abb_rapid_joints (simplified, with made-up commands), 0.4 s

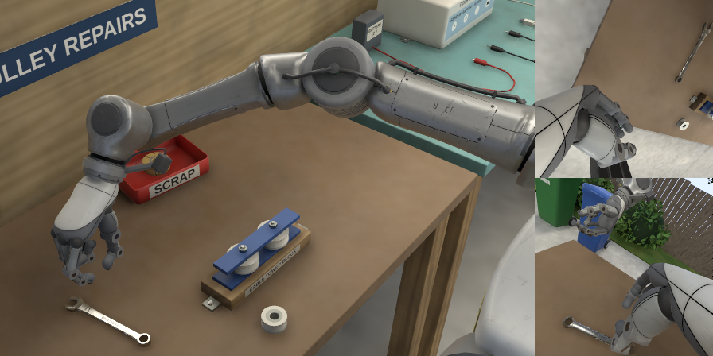R joints 102 13 -119 45 -1 56 104, 664 180 112, -14 5 -99, -7 100 6, 10, tips 17 32 122, 18 70 123, 7 47 80, -11 44 71. L joints 89 93 -122 95 -24 72 -131, 459 342 137, -39 -92 -10, -12 -6 99, 16, tips 16 -34 135, 25 -67 136, 6 -67 135, -11 -44 71. Torso joints 670. Base. Camera 10 575 861, 50 -61 -61, -77 -64 1
T_ROB_R: MoveAbsJ [101.6,13.3,-119.3,45.1,-0.9,56.4,103.9], v10, fine, tool0;
T_ROB_R: g_MoveTo 10.3;
T_ROB_R: Set_thumb [16.6,31.8,122.2];
T_ROB_R: Set_index [18.0,69.7,123.4];
T_ROB_R: Set_middle [7.0,46.8,80.2];
T_ROB_R: Set_ring [-10.7,43.5,71.2];
T_ROB_L: MoveAbsJ [88.9,92.8,-121.6,95.2,-23.8,71.9,-130.9], v10, fine, tool0;
T_ROB_L: g_MoveTo 16.5;
T_ROB_L: Set_thumb [15.8,-34.3,134.7];
T_ROB_L: Set_index [25.4,-66.7,135.8];
T_ROB_L: Set_middle [6.4,-67.1,135.5];
T_ROB_L: Set_ring [-10.7,-43.8,70.9];
Set_torso [670.2];
Set_base [0.0,0.0,0.0];

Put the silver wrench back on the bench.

T_ROB_R: MoveAbsJ [102.6,13.7,-119.2,45.1,-0.8,57.4,104.7], v40, fine, tool0;
T_ROB_R: g_MoveTo 10.5;
T_ROB_R: Set_thumb [16.6,31.7,122.2];
T_ROB_R: Set_index [17.9,69.5,123.3];
T_ROB_R: Set_middle [6.2,47.0,80.2];
T_ROB_R: Set_ring [-10.7,43.5,71.3];
T_ROB_L: g_MoveTo 16.3;
T_ROB_L: Set_thumb [15.5,-34.4,134.7];
T_ROB_L: Set_middle [6.4,-67.0,135.4];
T_ROB_L: Set_ring [-10.7,-43.8,70.6];
